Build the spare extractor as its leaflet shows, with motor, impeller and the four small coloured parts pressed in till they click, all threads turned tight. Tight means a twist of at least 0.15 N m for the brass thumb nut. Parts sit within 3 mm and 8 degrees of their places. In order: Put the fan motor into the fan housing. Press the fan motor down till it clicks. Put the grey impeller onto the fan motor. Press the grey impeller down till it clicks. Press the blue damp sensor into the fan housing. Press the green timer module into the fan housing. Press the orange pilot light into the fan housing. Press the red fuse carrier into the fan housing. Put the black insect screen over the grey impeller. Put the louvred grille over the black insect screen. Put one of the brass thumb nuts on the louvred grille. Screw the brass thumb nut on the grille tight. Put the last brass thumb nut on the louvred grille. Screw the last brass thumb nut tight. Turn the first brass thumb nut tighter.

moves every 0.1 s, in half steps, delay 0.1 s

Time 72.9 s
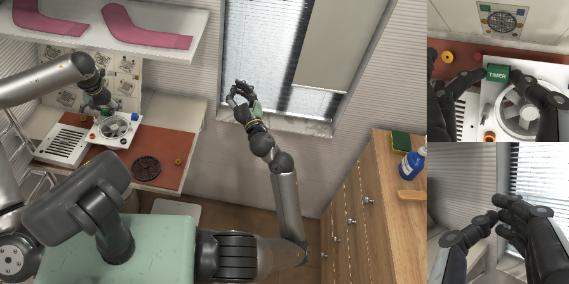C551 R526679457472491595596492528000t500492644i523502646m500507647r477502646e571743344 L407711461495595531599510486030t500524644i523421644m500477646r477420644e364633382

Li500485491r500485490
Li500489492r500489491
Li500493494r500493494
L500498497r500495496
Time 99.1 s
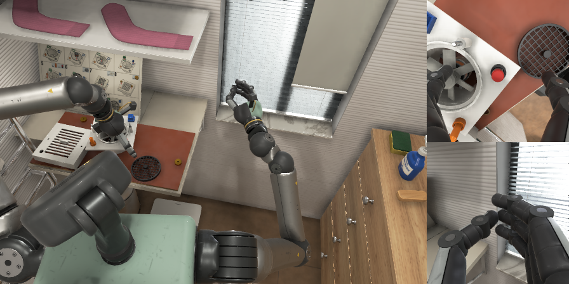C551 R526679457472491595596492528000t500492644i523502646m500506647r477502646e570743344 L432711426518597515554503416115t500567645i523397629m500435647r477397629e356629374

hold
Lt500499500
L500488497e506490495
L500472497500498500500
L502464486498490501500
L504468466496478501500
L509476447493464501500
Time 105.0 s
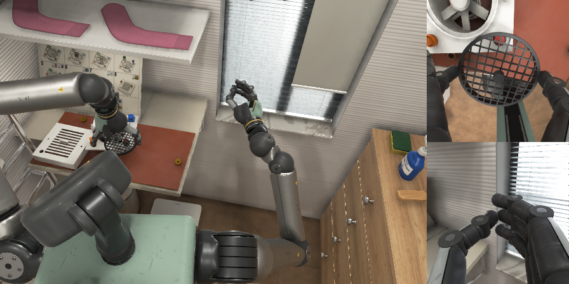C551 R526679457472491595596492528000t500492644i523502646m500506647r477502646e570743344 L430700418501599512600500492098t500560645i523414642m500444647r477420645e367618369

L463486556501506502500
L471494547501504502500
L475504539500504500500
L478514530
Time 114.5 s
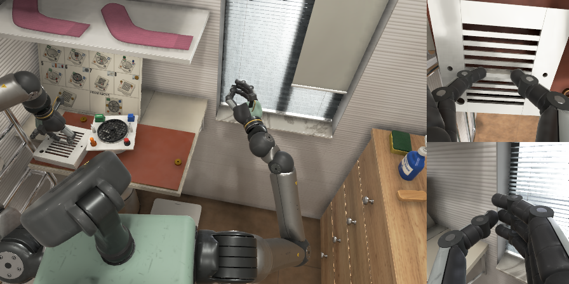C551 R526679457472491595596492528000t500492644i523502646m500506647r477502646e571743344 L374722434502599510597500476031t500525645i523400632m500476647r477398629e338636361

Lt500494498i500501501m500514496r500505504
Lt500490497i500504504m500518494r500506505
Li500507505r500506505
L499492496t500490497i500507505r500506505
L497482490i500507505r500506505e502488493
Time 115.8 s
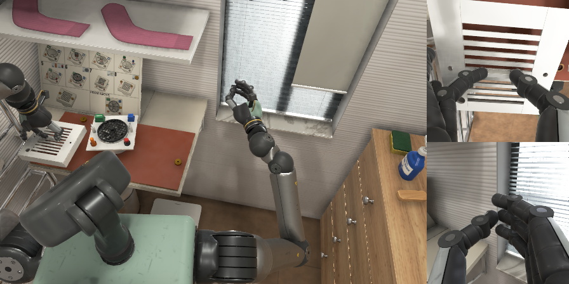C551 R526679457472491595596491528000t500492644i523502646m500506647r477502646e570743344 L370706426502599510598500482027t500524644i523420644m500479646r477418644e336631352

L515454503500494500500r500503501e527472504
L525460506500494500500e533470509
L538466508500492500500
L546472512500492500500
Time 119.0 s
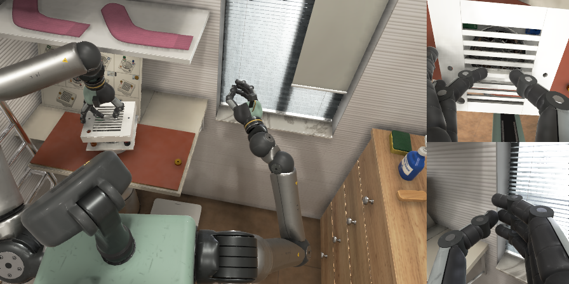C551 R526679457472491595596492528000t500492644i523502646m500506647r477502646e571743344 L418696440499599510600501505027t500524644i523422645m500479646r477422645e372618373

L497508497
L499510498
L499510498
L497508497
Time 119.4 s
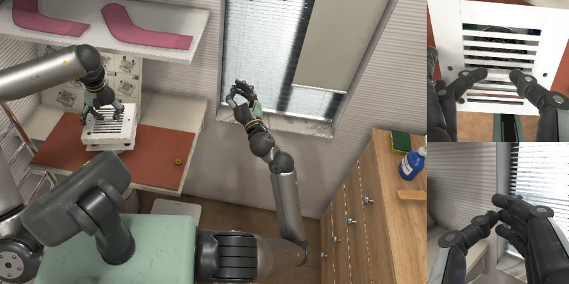C551 R526679457472491595596492528000t500492644i523502646m500506647r477502646e571743344 L417698440499599510600501506027t500524644i523422645m500479646r477422645e371619373

L499508496
L500510497
L499510498
L499508498
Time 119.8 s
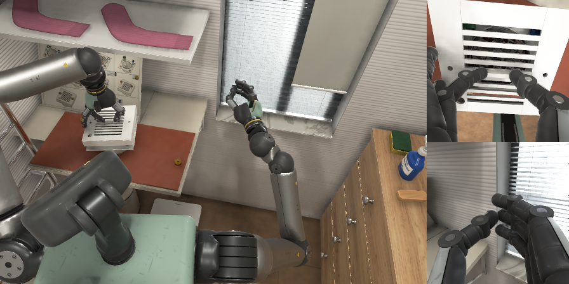C551 R526679457472491595596492528000t500492644i523502646m500506647r477502646e571743344 L417701440499599510600501505027t500524644i523422645m500479646r477422645e371620374

L497508497
L497508497
L499508498
L499510498
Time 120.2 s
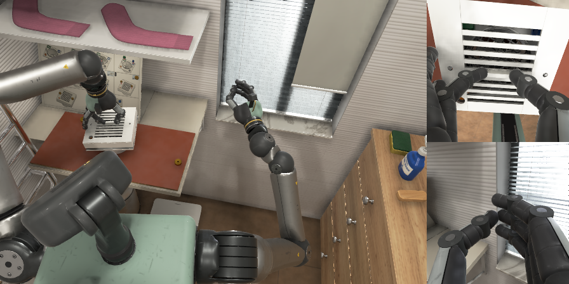C551 R526679457472491595596492528000t500492644i523502646m500506647r477502646e571743344 L417703440499599510600501505027t500524644i523422645m500479646r477422645e370621375

L500510497
L500506497
L499502498
hold
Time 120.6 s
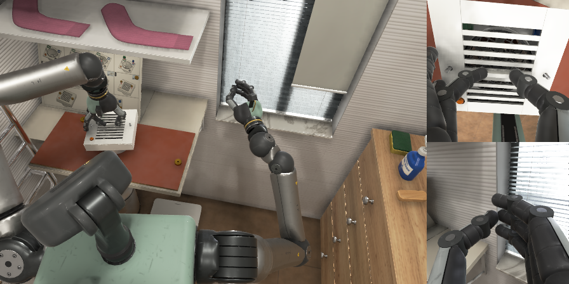C551 R526679457472491595596492528000t500492644i523502646m500506647r477502646e571743344 L417706440499599510600501505027t500524644i523422645m500479646r477422645e369622376

hold
hold
L499496496t500487495m500520492
L500496490500504500500t500486495m500521492
L500496487500508500500t500485495m500522492
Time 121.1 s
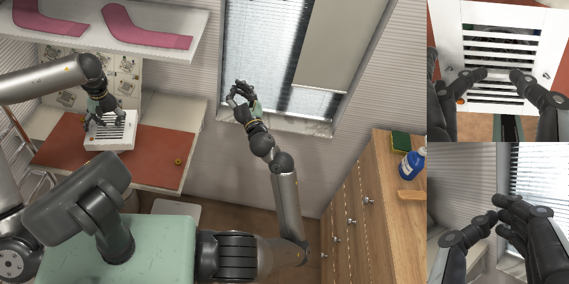C551 R526679457472491595596492528000t500492644i523502646m500506647r477502646e571743344 L417706440499599510600501505027t500524644i523422645m500479646r477422645e369622376

L500498487500510500500
L500498484500510500500
L499498483500512500500
L499498483502512499500
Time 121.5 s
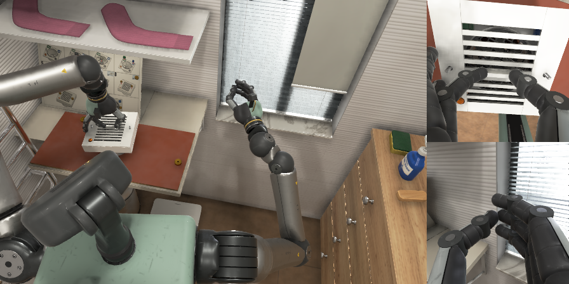C551 R526679457472491595596492528000t500492644i523502646m500506647r477502646e570743344 L418706437499599510600501498026t500523644i523422645m500479646r477422645e368622374

L499498483502512499500
L500498484500512500500
L502498486500510500500
L500498487500508500500
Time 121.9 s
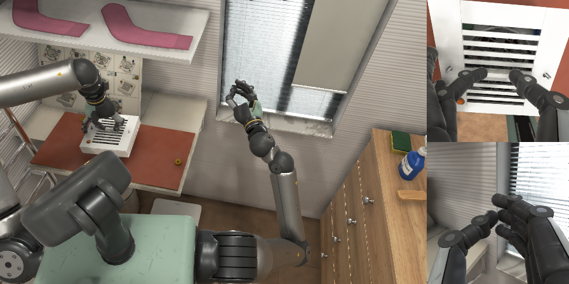C551 R526679457472491595596492528000t500492644i523502646m500506647r477502646e571743344 L418706434501599511599501488026t500523644i523422645m500479647r477422645e365622373

L500498490500506500500
L498498494
hold
hold
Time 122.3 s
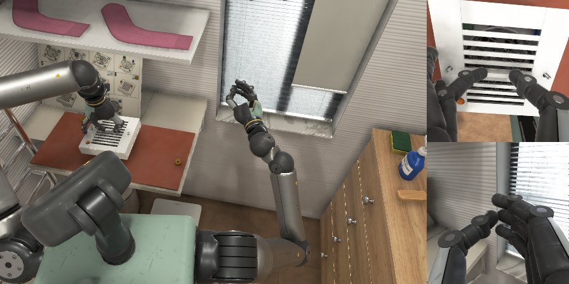C551 R526679457472491595596492528000t500492644i523502646m500506647r477502646e570743344 L418706433501599511599501485026t500523644i523422645m500479647r477422645e364622372

hold
Lt500493498m500512496
Lt500499500m500501500
Lt500501500m500499500
hold
Lt500501500m500499500
hold
Lt500505500i500498499m500495500r500498499
Lt500508500i500487493m500493500r500488494
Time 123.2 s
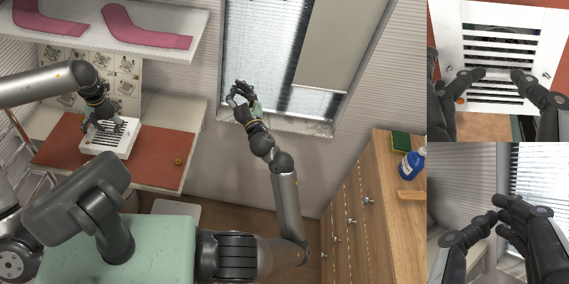C551 R526679457472491595596492528000t500492644i523502646m500506647r477502646e571743344 L418706433501599511599501485031t500525645i523422645m500477647r477422645e364622372

Lt500507500i500486492r500483491
Lt500503500i500486492m500497500
Li500487491r500487491
Li500489492r500492493
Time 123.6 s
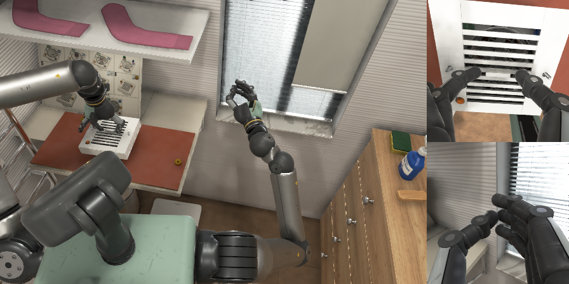C551 R526679457472491595596492528000t500492644i523502646m500506647r477502646e570743344 L418706433501599511599501485044t500532645i523409638m500471647r477408638e364622372

Li500492494r500494494
Lr500496496
L500498497r500496496
Li500498498r500493494
L500488497
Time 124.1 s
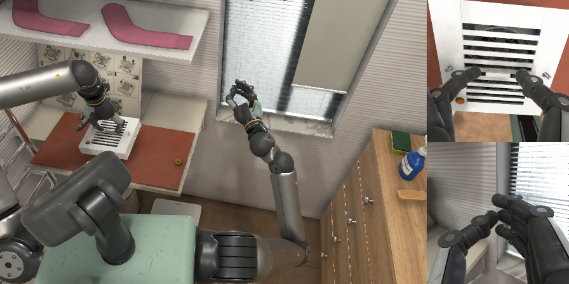C551 R526679457472491595596492528000t500492644i523502646m500506647r477502646e570743344 L418706433501599511599501485044t500532645i523399631m500471647r477402634e364622372

L500472497r500496496e511484491
L511462494500498500500e521480491
L530458489497494500500e530482496
L544462488497492500500e538484503
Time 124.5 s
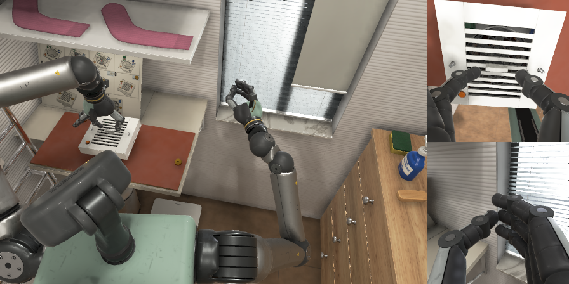C551 R526679457472491595596492528000t500492644i523502646m500506647r477502646e570743344 L419701432501599511599500486044t500532645i523399631m500471647r477398630e366619370

L551468487499490498500e541486506
L557478485499488498500e543490509
L559488484496486498500e551486505
L563498483496486498500e553486506
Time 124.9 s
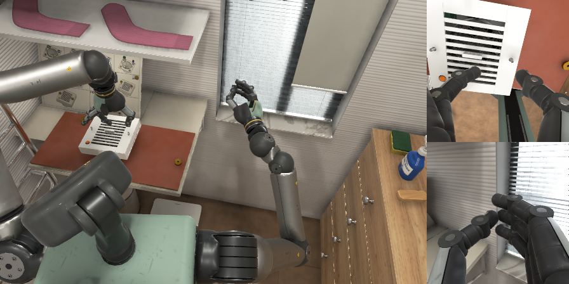C551 R526679457472491595596492528000t500492644i523502646m500506647r477502646e570743344 L430694430501600509600500493044t500532645i523399631m500471647r477398629e375616370

L569508483496484498500e551496515
L570516482496482498500
L569522483496482498500
L564526484499484498500
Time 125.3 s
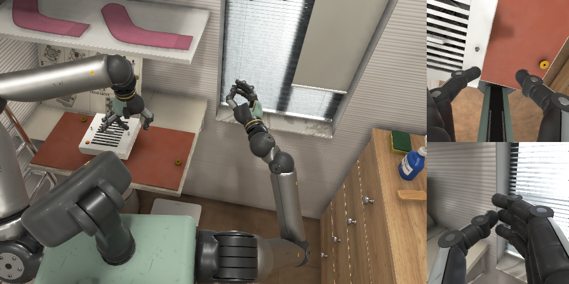C551 R526679457472491595596492528000t500492644i523502646m500506647r477502646e570743344 L445696426500600506600499506044t500532645i523399631m500471647r477398629e386614373

L563532483499482498500
L565540481496482498500
L561546484496482498500
L560554485496482498500
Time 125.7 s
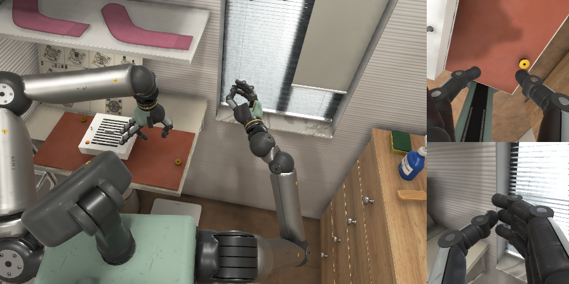C551 R526679457472491595596492528000t500492644i523502646m500506647r477502646e570743344 L460703422500600503598499519044t500532645i523399631m500471647r477398629e396618379

L558560486497484500500
L553558486497486500500
L541548487499490498500
L524530491499494498500
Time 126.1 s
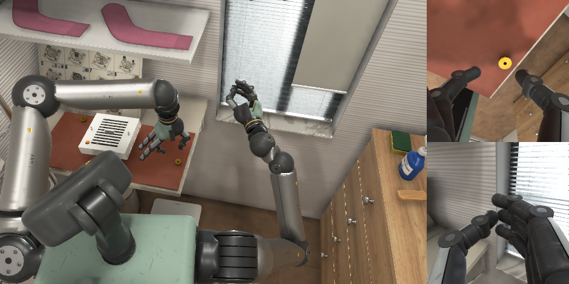C551 R526679457472491595596492528000t500492644i523502646m500506647r477502646e570743344 L473716419500600500595500532044t500532645i523399631m500471647r477398629e406626386

hold
L500500497
L499498498502500499500
hold
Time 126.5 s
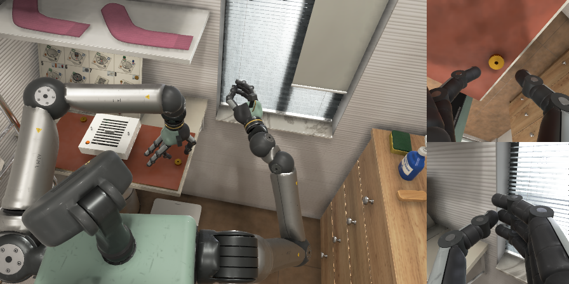C551 R526679457472491595596492528000t500492644i523502646m500506647r477502646e570743344 L476720419500600500594500534044t500532645i523399631m500471647r477398629e409629387

hold
L495518497t500497500i500498498m500504499
L493538495t500498500
L495544497t500494499i500500499m500511497r500502502
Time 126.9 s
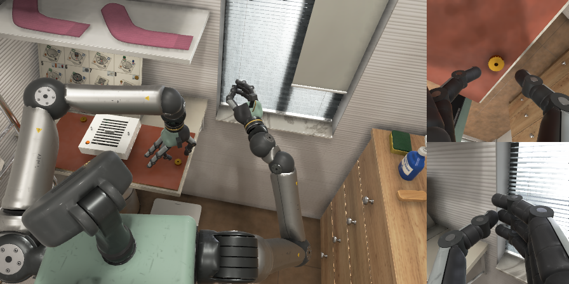C551 R526679457472491595596492528000t500492644i523502646m500506647r477502646e570743344 L476723418500600500594500534041t500531645i523399631m500472647r477398629e408629388

L497536497t500498500i500498498m500502500r500499500
L497522497t500497500i500498498m500503500r500500501
L497506497501500502500t500492498i500499499m500509498r500504503
Lt500499501i500496496m500498501r500501500
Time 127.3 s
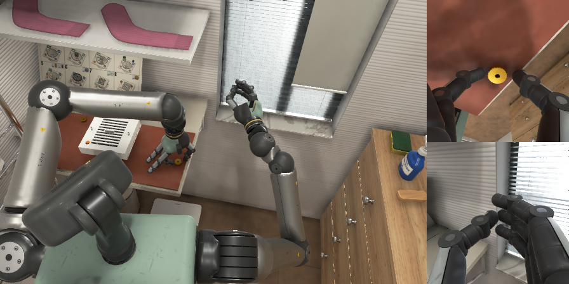C551 R526679457472491595596492528000t500492644i523502646m500506647r477502646e570743344 L476729418500600500594500534033t500528645i523401632m500477646r477397629e408634391

Lm500496501r500498498
Lt500503501i500496496r500496496
Lt500499500i500496496m500501500r500495496
Lt500495500m500505500
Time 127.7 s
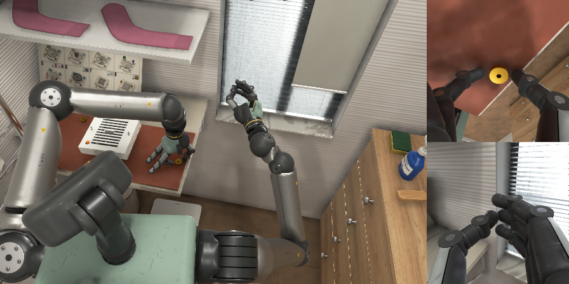C551 R526679457472491595596492528000t500492644i523502646m500506647r477502646e570743344 L476729418500600500594500534033t500526645i523402633m500476646r477401632e409633391

Lm500505500
Lt500495500m500504500
L499498498t500495500m500504500
Lt500495500m500504500
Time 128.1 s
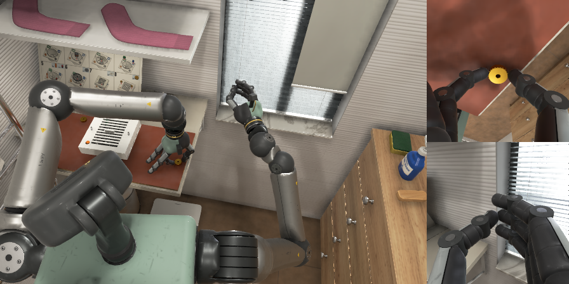C551 R526679457472491595596492528000t500492644i523502646m500506647r477502646e570743344 L476729418500600500594500534024t500522645i523402633m500481646r477399630e409633391

Lt500499500m500501500
Lt500497499i500496497m500506498
Lt500494497i500499499m500511496r500503502
Lt500491497i500503503m500513495r500506505
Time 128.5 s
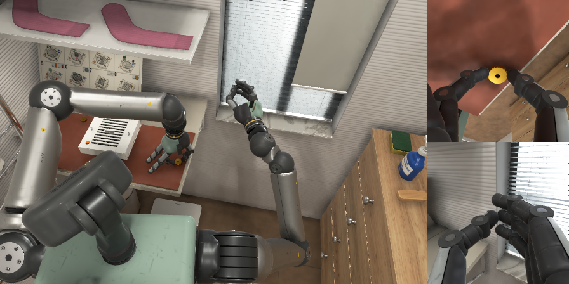C551 R526679457472491595596492528000t500492644i523502646m500506647r477502646e570743344 L476729418500600500594500534021t500521645i523401632m500482647r477399630e409633391

Li500507505r500508507
Lt500491497i500506505m500513495r500506505
L497496497500498500500i500507505r500505503
L492482499500484500500i500507504
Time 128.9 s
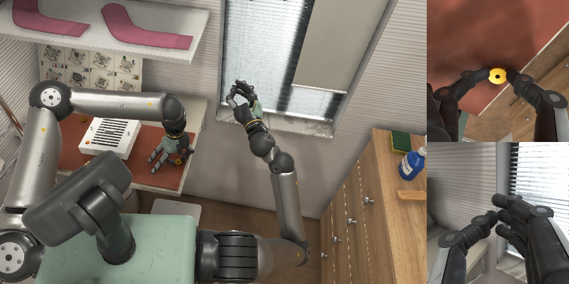C551 R526679457472491595596492528000t500492644i523502646m500506647r477502646e570743344 L476729418500600500594500534020t500520645i523406636m500482646r477407638e409633391

L486468501500466500500r500502501
L480464504502446499500i500506503r500499499
L474468506502432499500i500507504e478486492
L469474507499426498500e480482488
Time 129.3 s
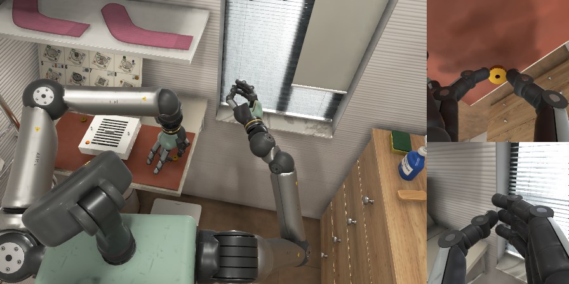C551 R526679457472491595596492528000t500492644i523502646m500506647r477502646e570743344 L473723419500600501579500562020t500520645i523414641m500483646r477415643e406632390

L470474504499424498500i500507503e481488492
L471476505500424500500e482486491
L474478506500426500500e487490493
L474480506500426500500e487488490
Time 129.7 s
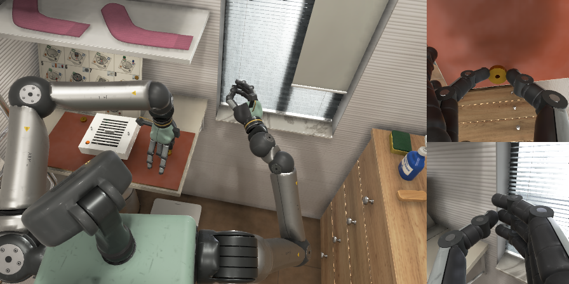C551 R526679457472491595596492528000t500492644i523502646m500506647r477502646e570743344 L466718421500600500533500595020t500520645i523422645m500483646r477416643e401629388

L474480506500426500500e485488491
L475480504500424500500e488484489
L474482503500424500500e487490490
L475480504500424500500e488492492
